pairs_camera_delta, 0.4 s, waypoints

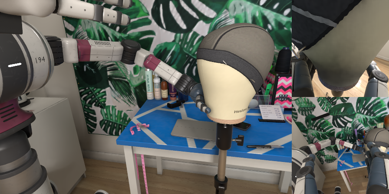R -101 -149 263, 26 -28 92, 95 21 -21, 126, tips 0 -75 145, 23 74 147, 0 74 147, -23 74 147. L 247 25 562, 34 34 -88, -94 19 -29, 118, tips 0 67 146, 23 -76 145, 0 -69 147, -23 -64 147. Camera 475, -9 -94 -34

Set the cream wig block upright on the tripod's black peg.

R: position x=+0 y=+0 z=+0 | L: position x=+0 y=+0 z=+0 rotation rx=-0.1 ry=+0.5 rz=-0.1 grip=+7 thumb thumb_x=+0 thumb_y=+6 thumb_z=-1 index index_x=+0 index_y=-6 index_z=-4 middle middle_x=+0 middle_y=-6 middle_z=-1 ring ring_x=+0 ring_y=-7 ring_z=+0
